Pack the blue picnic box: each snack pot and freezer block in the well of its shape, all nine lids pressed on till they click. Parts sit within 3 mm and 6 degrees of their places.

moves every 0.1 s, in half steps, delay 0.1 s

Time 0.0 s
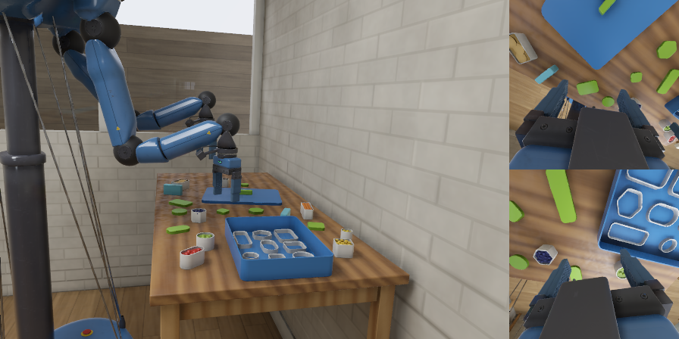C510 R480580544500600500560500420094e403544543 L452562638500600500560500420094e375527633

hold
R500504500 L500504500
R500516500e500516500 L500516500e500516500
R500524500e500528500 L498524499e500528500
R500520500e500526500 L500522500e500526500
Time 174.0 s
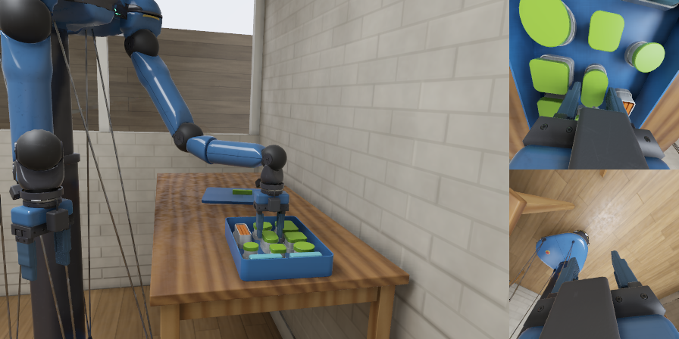C510 R403586418500600500463500407062e363551483 L514597513500600500401500484049e446535556

L479476561500532500507
L479486567500536500500
L478494569500538500500
L478498569500538500500
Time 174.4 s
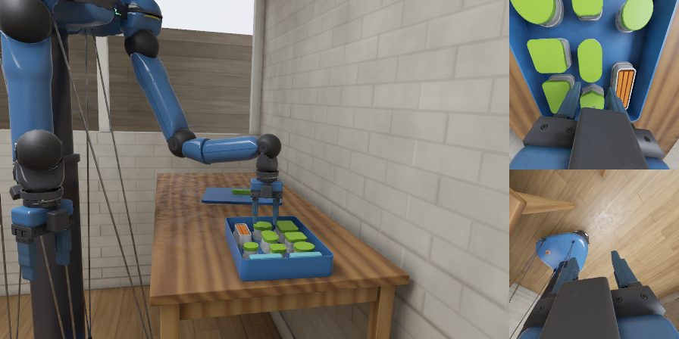C510 R403586418500600500463500407062e363551483 L510593526500600499400500508053e439541565

L478500569502536501500
L479500567502536501500
L479502567500536500500
L478502569500538500500
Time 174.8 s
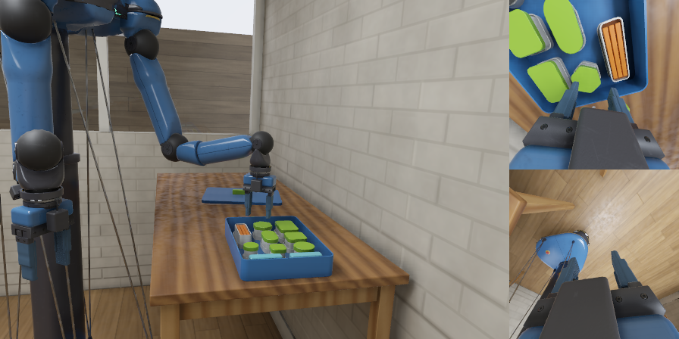C510 R403586418500600500463500407062e363551483 L505592541500600499407500536056e431545572

L478500569500538500500
L478500569500536500500
L479502567502536501500
L480508565503536499500
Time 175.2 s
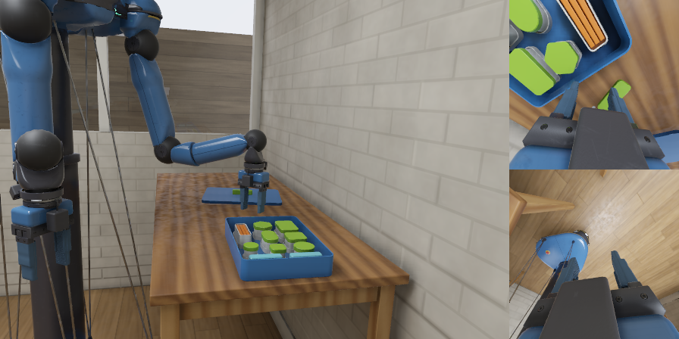C510 R403586418500600500463500407062e363551483 L500593556500600499421501561056e424548578

L480516564501534498500
L482530555500530500500
L484540545502526501500
L492540527502516501500
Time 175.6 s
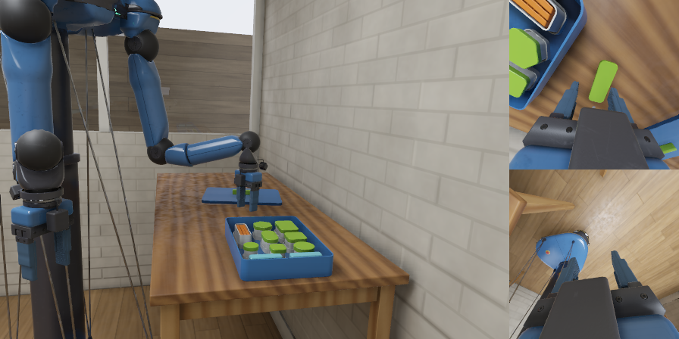C510 R403586418500600500463500407062e363551483 L496598569500600499438501578056e417549581

L497532512
L499518502
L500508500
hold
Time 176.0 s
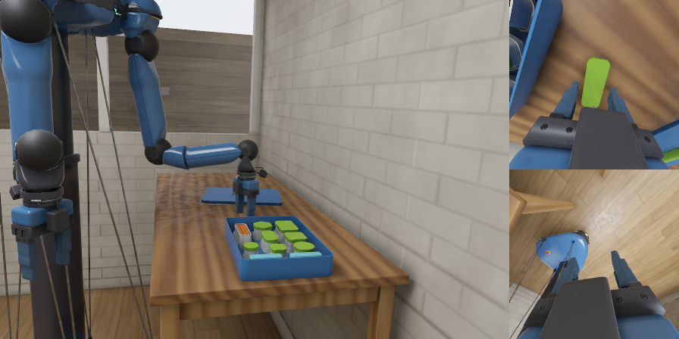C510 R403586418500600500463500407062e363551483 L495603572500600500442500581056e416550582

hold
hold
L500514500500502500500
L500526500
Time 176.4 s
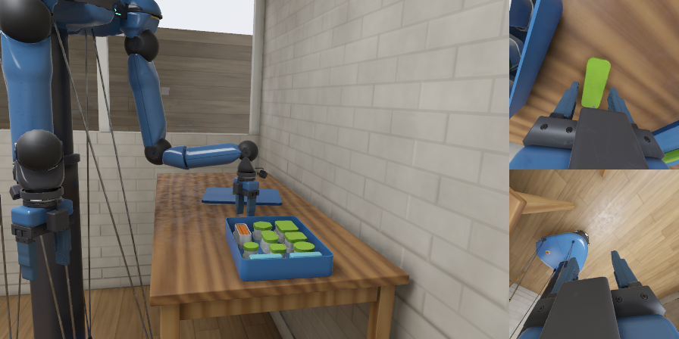C510 R403586418500600500463500407062e363551483 L496605572500600500442500582056e416550582

L499526502
L499520502
L500510500
hold
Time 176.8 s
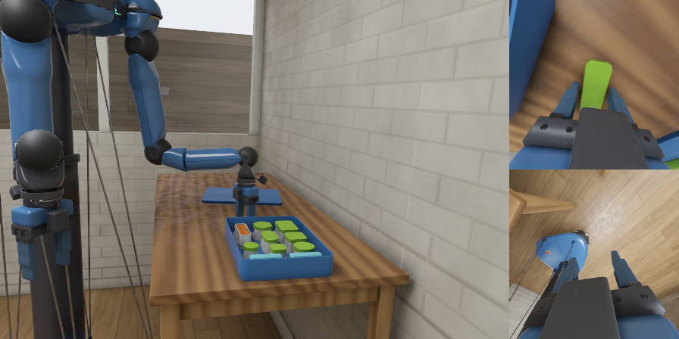C510 R403586418500600500463500407062e363551483 L495609572500600500442500582056e416550582

hold
L500500500501500498460
L500500500501500498460
L500500500500500500460
hold
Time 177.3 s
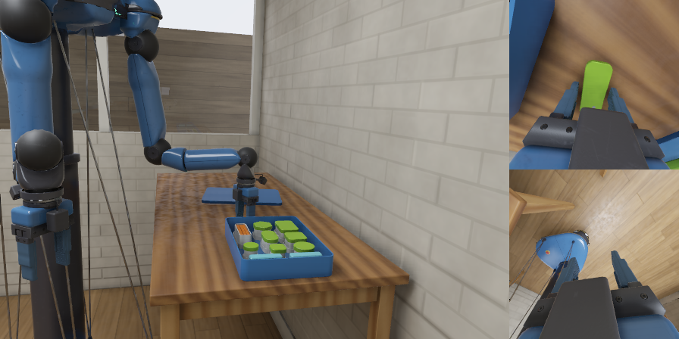C510 R403586418500600500463500407062e363551483 L495609572500600500442500582056e416550582

L500498500500500500460
L500498500500500500490
L500500500500500500490
L500500500500500500490
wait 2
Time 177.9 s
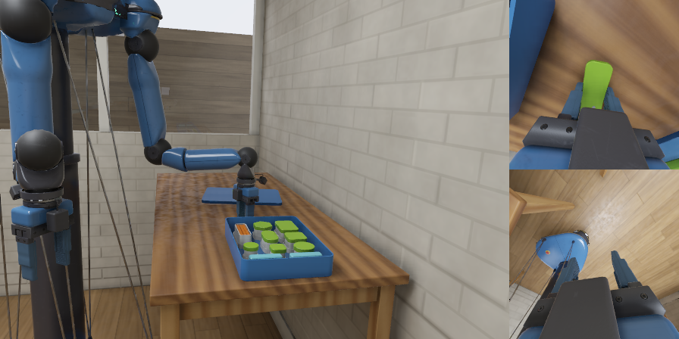C510 R403586418500600500463500407062e363551483 L496609572500600500442500582041e416550582

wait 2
L499472497
L499444493500496500500
L500428480500486500500
L498426464499474502500
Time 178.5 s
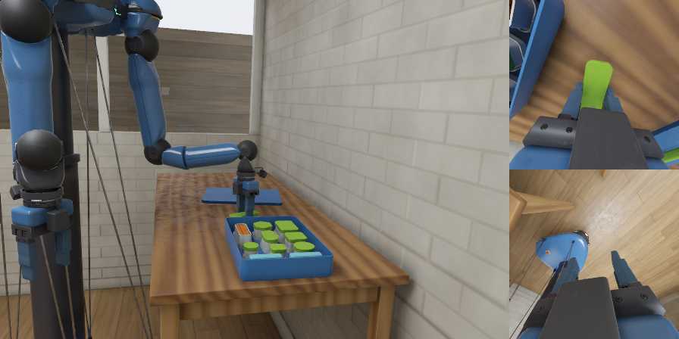C510 R403586418500600500463500407062e363551483 L496599570501600500438500579041e416550581

L500446452499468502500
L499470447500464500500
L498486445500462500500
L498496445499462502500
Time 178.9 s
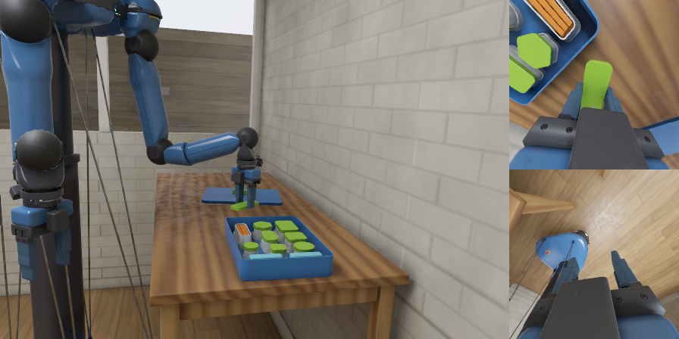C510 R403586418500600500463500407062e363551483 L495591559501600500420500560041e419549579

L498500445497462501500
L498500445498462499500
L498498445500464500500
L498498445500464500500
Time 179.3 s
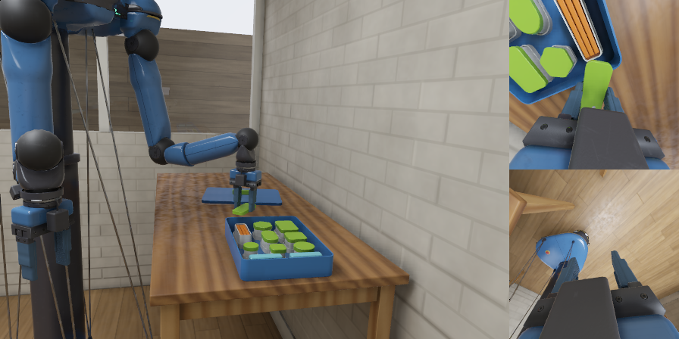C510 R403586418500600500463500407062e363551483 L495591546500600500406500535041e422548575

L498500445500462500500
L500500445498462499500
L500500445498462499500
L499500447500464500500
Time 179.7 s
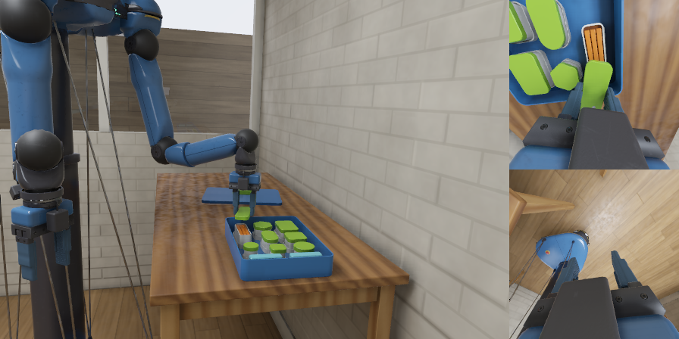C510 R403586418500600500463500407062e363551483 L495591534501600500400501506041e425547571

L498502451499468502500
L499504458497472501500
L499506469498478499500
L498508479500486500500
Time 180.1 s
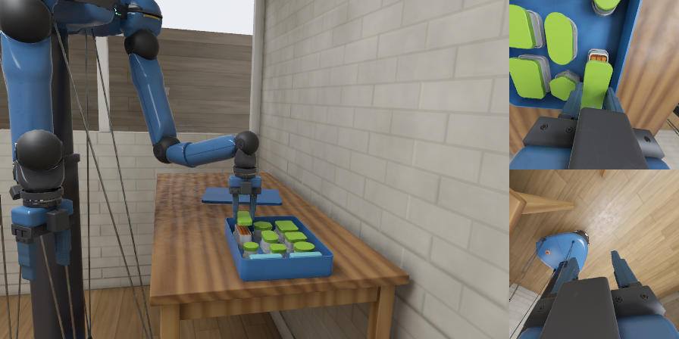C510 R403586418500600500463500407062e363551483 L495592525500600500401500485041e428546567

L500508491500494500500
L501506498
L500504500
L500502500
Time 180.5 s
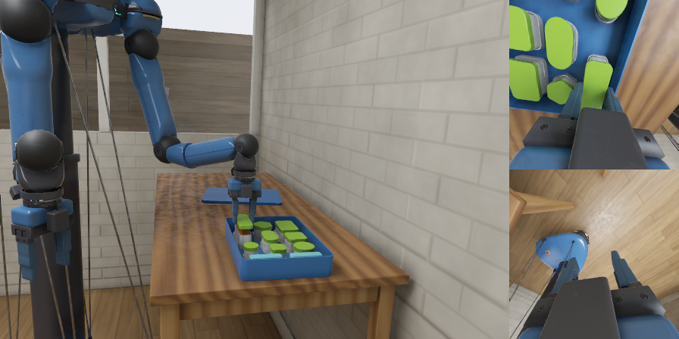C510 R403586418500600500463500407062e363551483 L495594523500600500402500482041e428545567

hold
hold
L498516504500498500500
L498532505500496500500
L498534504
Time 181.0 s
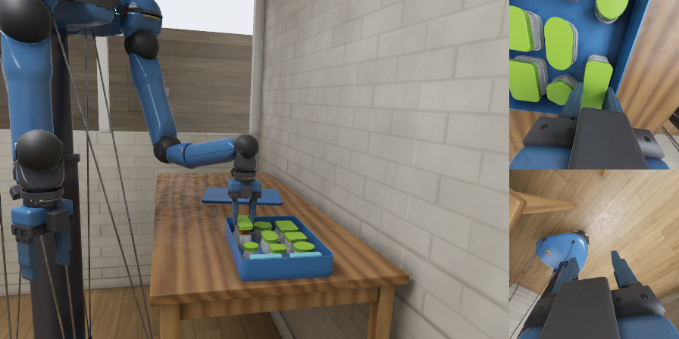C510 R403586418500600500463500407062e363551483 L495596524500600500402500481041e428546567

L499526502
L497522501
L499520502
L499522502
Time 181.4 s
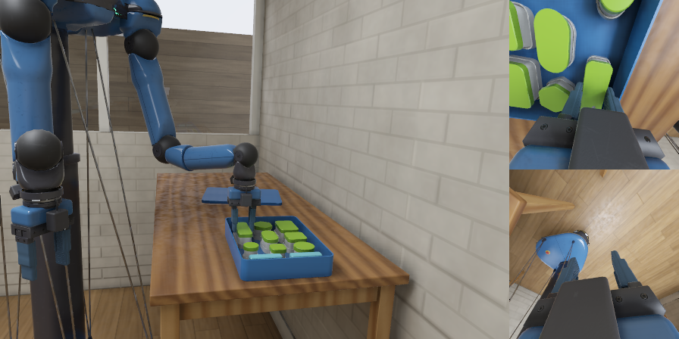C510 R403586418500600500463500407062e363551483 L495600524501600500402500480041e428545567

hold
hold
L499512502
L499504502502500501510
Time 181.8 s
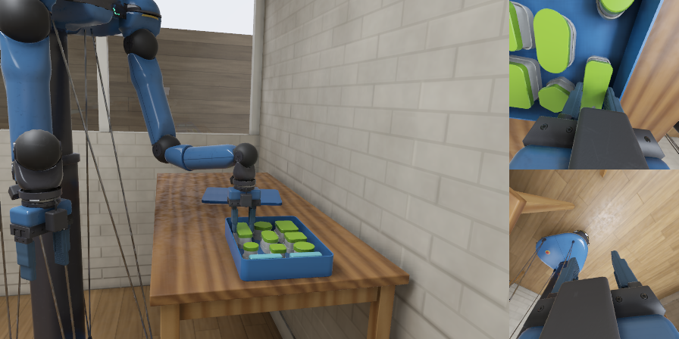C510 R402586418500600500463500407062e363551483 L495600524500600500402500480041e428546567

L499502502500500500507
hold
hold
L498496504
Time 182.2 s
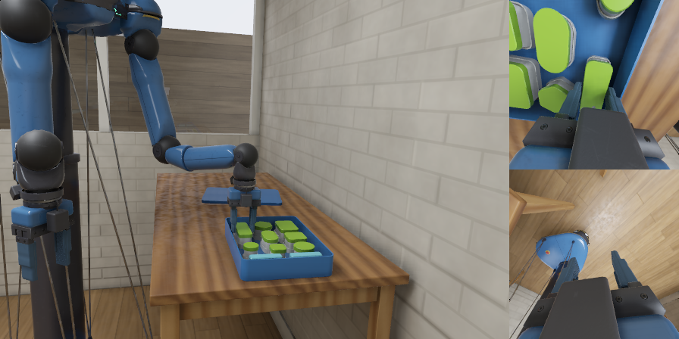C510 R403586418500600500463500407062e363551483 L495601524500600500402500480048e427546567

L498478514500496500500
L499464532502490501500
L499466561502482501500
L497474584500476500484
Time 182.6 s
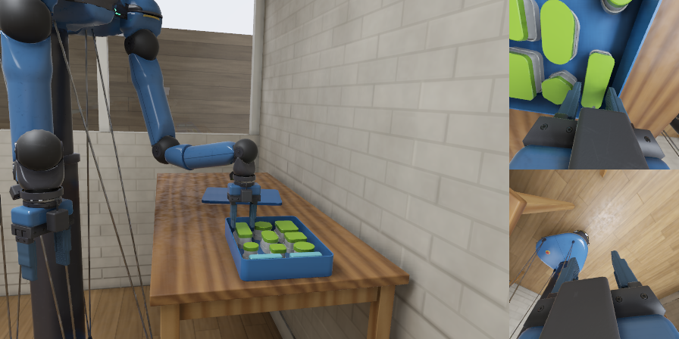C510 R403586418500600500463500407062e363551483 L495596529500600500403500475048e425547570

L497484600500472500500
L497492604500470500500
L497496604500470500500
L496500603502470501500
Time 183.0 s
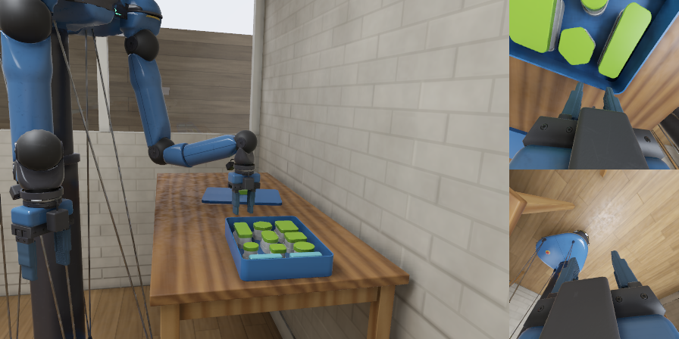C510 R403586418500600500463500407062e363551483 L494593551500600499411500455032e419549578

L497502604502470501500
L497500604502470501500
L497500604503470499500
L499500605503470499500
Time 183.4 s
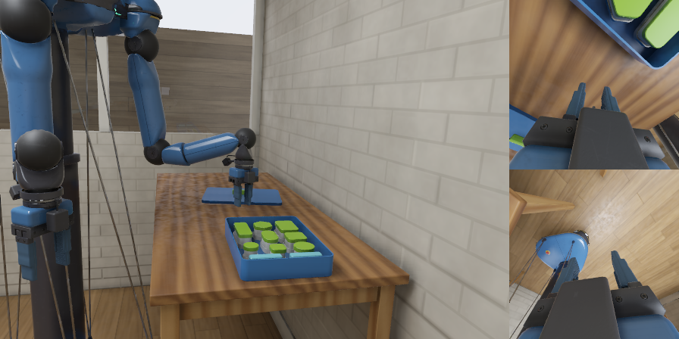C510 R403586418500600500463500407062e363551483 L493592574500600499423499436032e415550582

L497500606500470500500
L497500604500470500500
L499500605502470501500
L499500605502470501500
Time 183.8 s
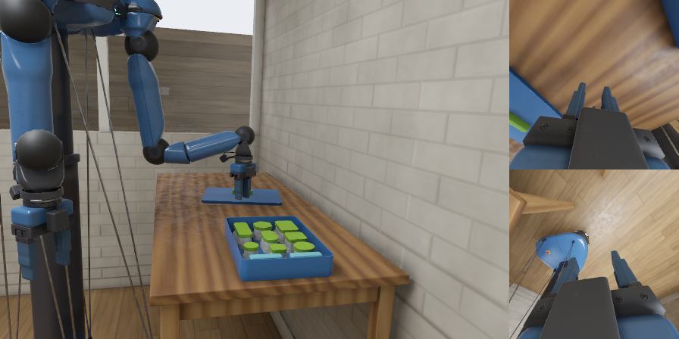C510 R403586418500600500463500407062e363551483 L492593597500600499440499420032e415550586

L498500607502470501500
L498500607503470499500
L499500605503470499500
L499500605502470501500
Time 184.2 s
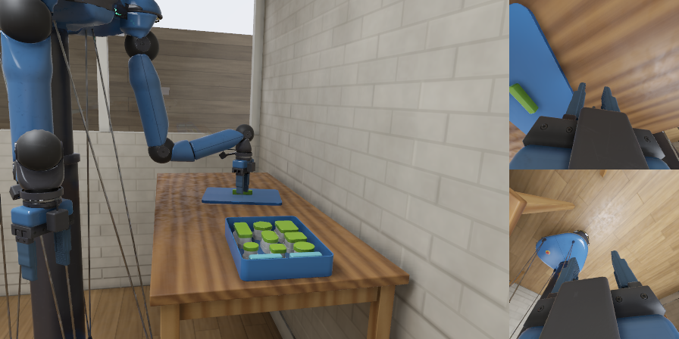C510 R403586418500600500463500407062e363551483 L491593620500600499460499408032e419549591

L498500607502470501500
L499500605502470501500
L498502602500470500500
L498504598501472498500
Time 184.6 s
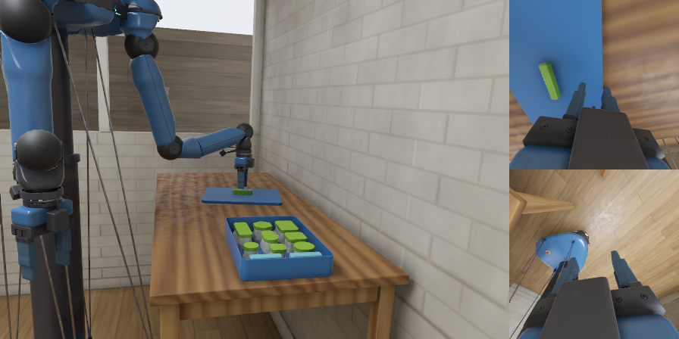C510 R403586418500600500463500407062e363551483 L491593643500600499482499402032e426546600

L499508587503476499500
L499512572502480501500
L500516548502486501500
L501518527503492499500
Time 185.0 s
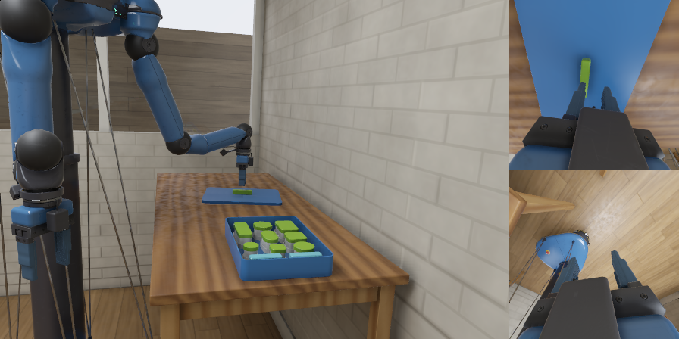C510 R403586418500600500463500407062e363551483 L490595661500600499499499400032e431542608

L500514511
L499506502500500500500
hold
hold
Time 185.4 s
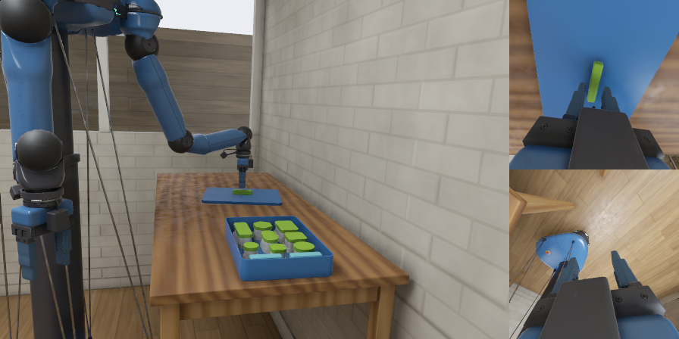C510 R403586418500600500463500407062e363551483 L490598663500600500501500400032e431542609

L504520502
L505540502
L502540501
L500528500
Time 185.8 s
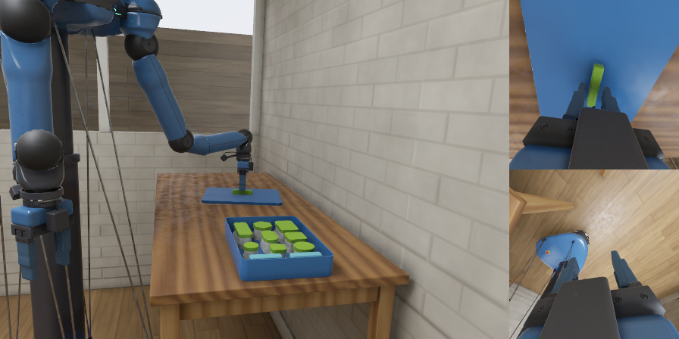C510 R403586418500600500463500407062e363551483 L491603663500600500501500400032e431542610

L500514500
L500504500
hold
L499500497500500500468
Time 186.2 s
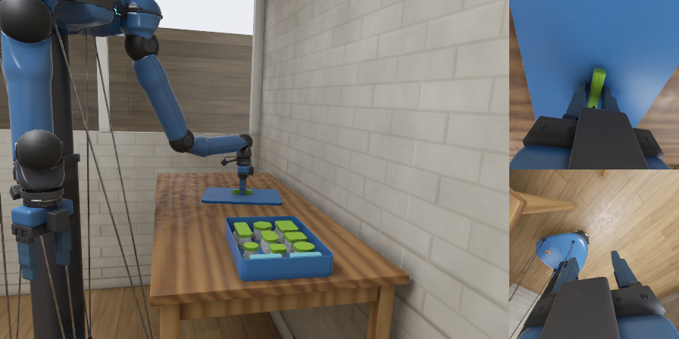C510 R403586418500600500463500407062e363551483 L491606663500600500501500400032e431542610

hold
hold
hold
hold
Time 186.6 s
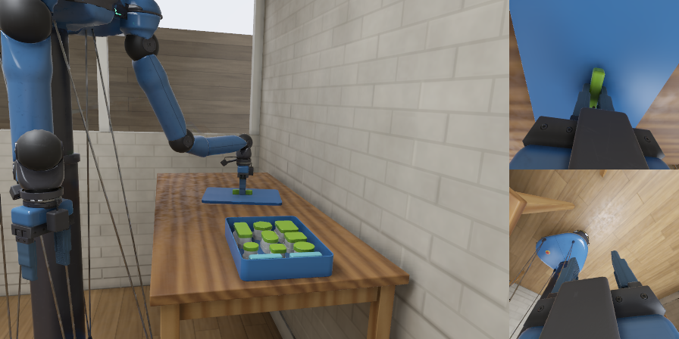C510 R403586418500600500463500407062e363551483 L491606663500600500501500400018e431542609

hold
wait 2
L501474498
L501446492500502500500
L506428472501508498500
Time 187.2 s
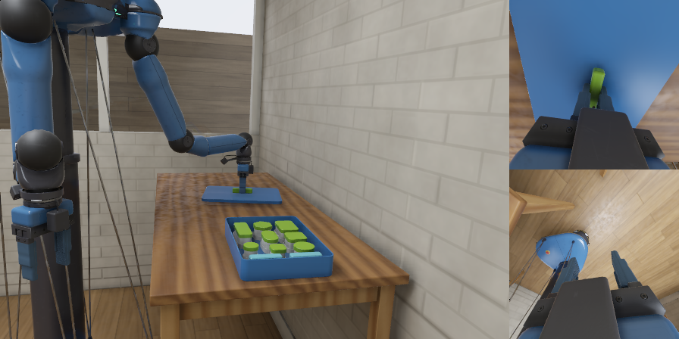C510 R403586418500600500463500407062e363551483 L491601662500600500501500400018e431542609

L508426449500514500500
L510440423500518500500
L515460408500522500500
L516480400499526502500
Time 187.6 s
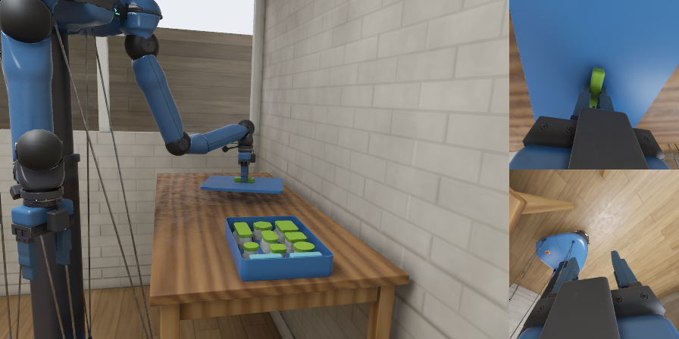C510 R403586418500600500463500407062e363551483 L493588647500600501487501401018e429545602

L517490398499526502500
L516496395498526499500
L516498395498526499500
L516498395500526500500
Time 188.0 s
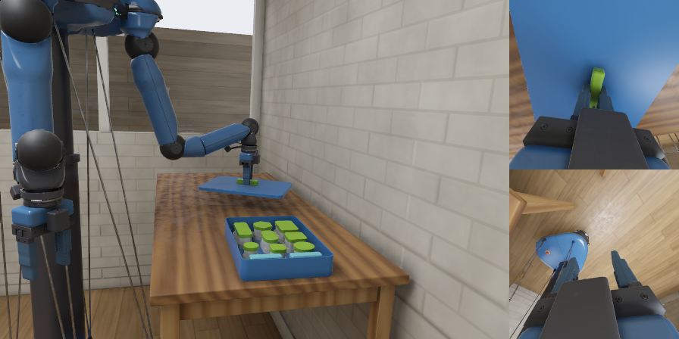C510 R403586418500600500463500407062e363551483 L497587624500600500468500405018e426547593

L517498394500528500500
L517500394498528499500
L518500396498526499500
L518498396500526500500
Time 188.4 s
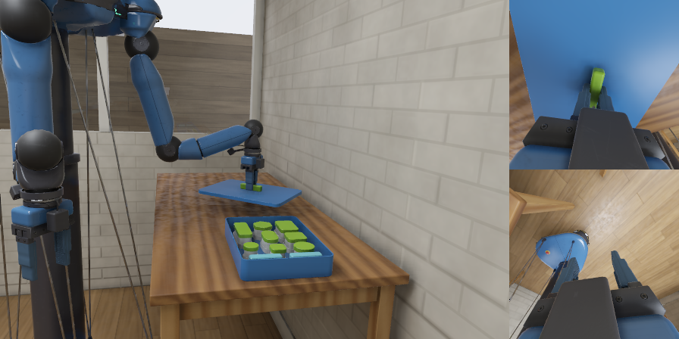C510 R403586418500600500463500407062e363551483 L501587601500600501449501414018e424548587

L518498396500526500500
L516498395498526499500
L516498395498528499500
L518498396498528499500
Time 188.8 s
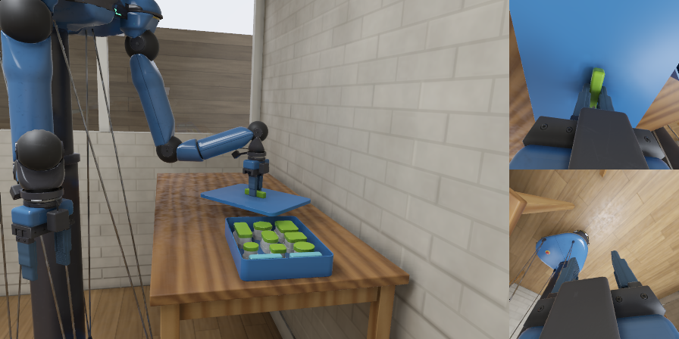C510 R403586418500600500463500407062e363551483 L505587578500600501433501426018e427547582

L519498394500526500500
L519498394500526500500
L518498396498526499500
L516498395497526501500
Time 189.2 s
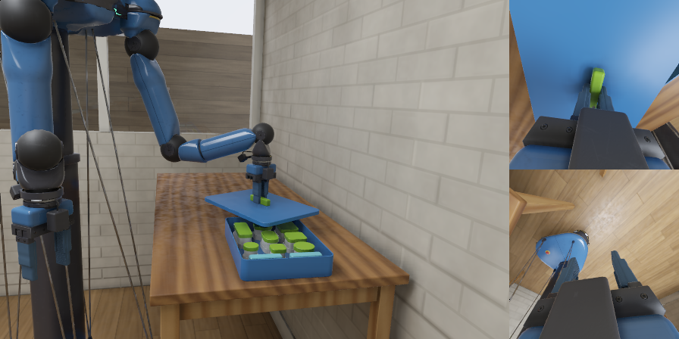C510 R403586418500600500463500407062e363551483 L509587555500600501419501441018e433545575

L516498395498528499500
L518498396498528499500
L518498396500526500500
L518496396500526500500
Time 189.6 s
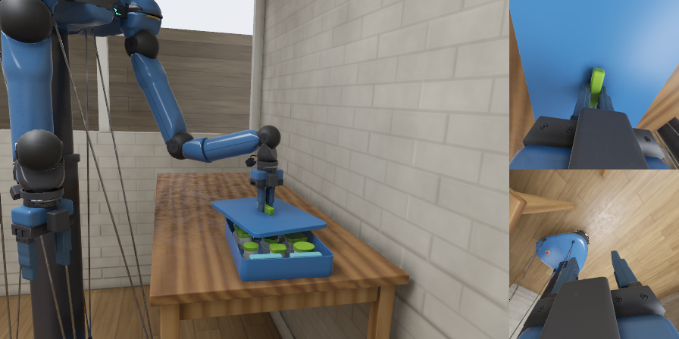C510 R403586418500600500463500407062e363551483 L513588532500600501409500459018e441540565

L516498400498524499500
L516498411498522499500
L512500424498520499500
L510502443498514499500
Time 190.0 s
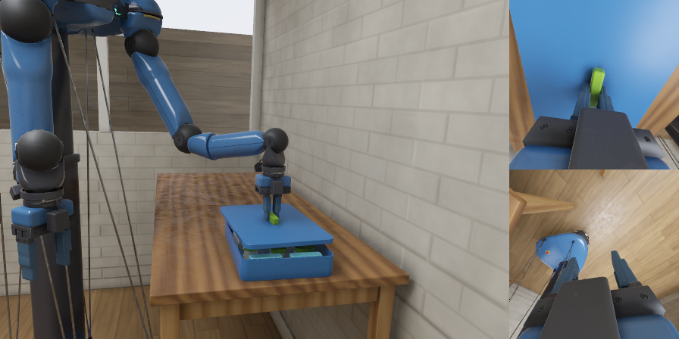C510 R403586418500600500463500407062e363551483 L516588512500600500403500476018e448533554

L507504464500510500500
L503504484
L500504496
L500502500
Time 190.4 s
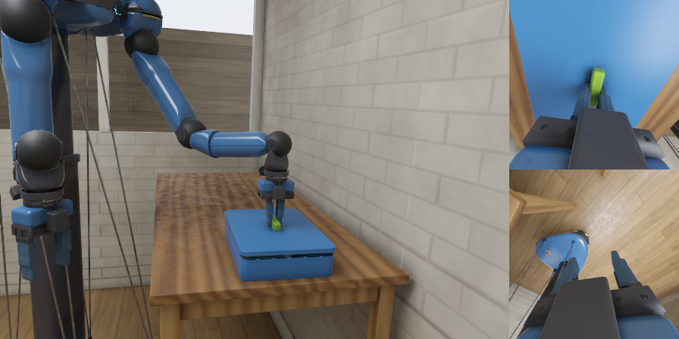C510 R403586418500600500463500407062e363551483 L517590507500600501402500480018e450530551

hold
L500498500
hold
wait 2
L500510500498500499500
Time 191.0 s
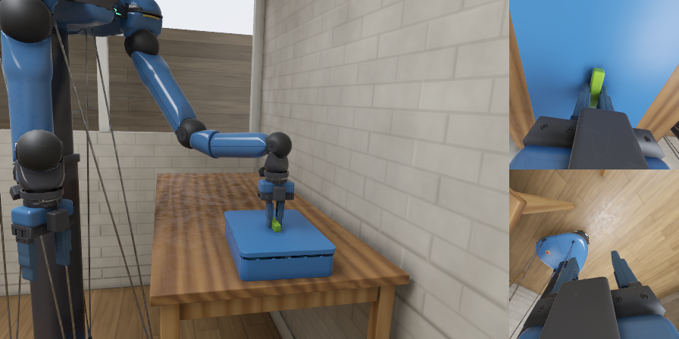C510 R403586418500600500463500407062e363551483 L517590507500600501402500480018e451530551

L498522499
L497524501
L498522499
L500522500
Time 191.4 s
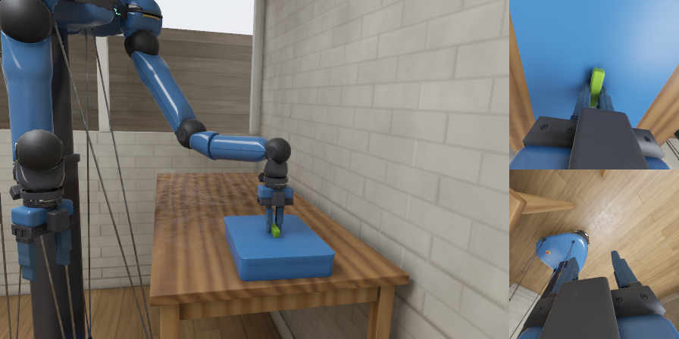C510 R403586418500600500463500407062e363551483 L517594507500600500402500480018e451530551

L499528502
L499528502
L499528502
hold
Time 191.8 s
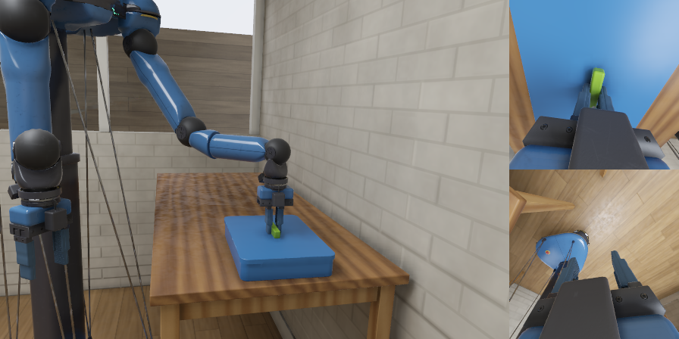C510 R402586418500600500463500407062e363551483 L517594507501600500402501480018e451529551

hold
L499514502
L499504502500500500517
L500500500
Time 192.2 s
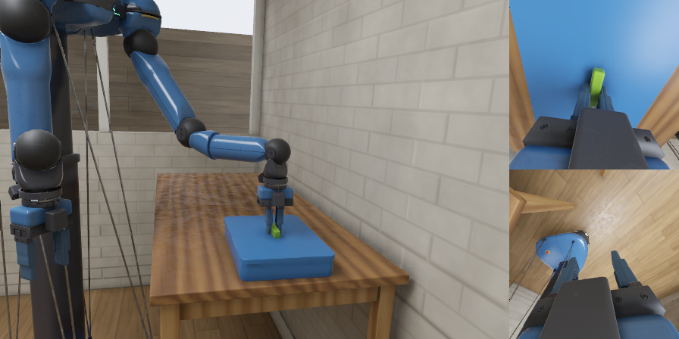C510 R403586418500600500463500407062e363551483 L517594507501600500402500480018e451530551

hold
L500500500
hold
hold
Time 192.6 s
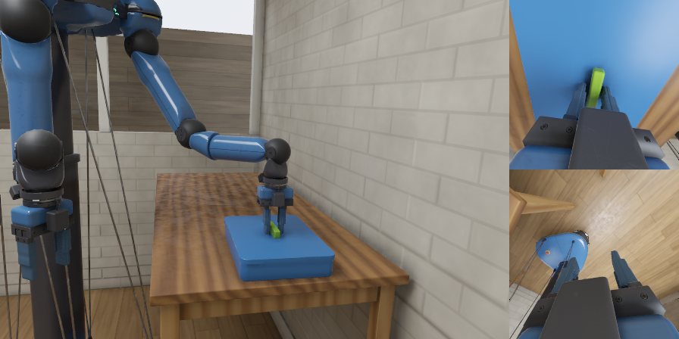C510 R403586418500600500463500407062e363551483 L517594507501600500402501480035e450530551

L499498502
L495480511
L489462524
L480460546
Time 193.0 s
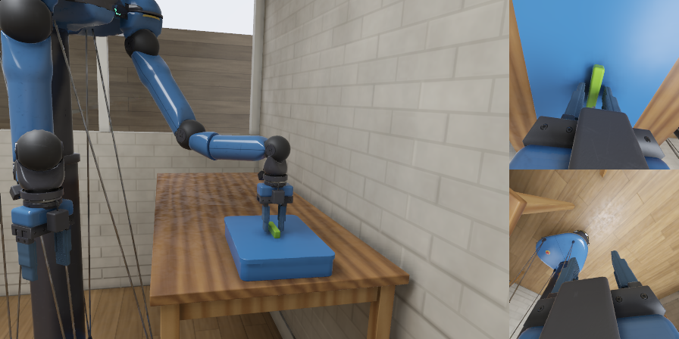C510 R403586418500600500463500407062e363551483 L516590509501600500402501480035e449532553

L471468570499500502540
L464480585499500502540
L463490589500500500540
L463496589502500501540
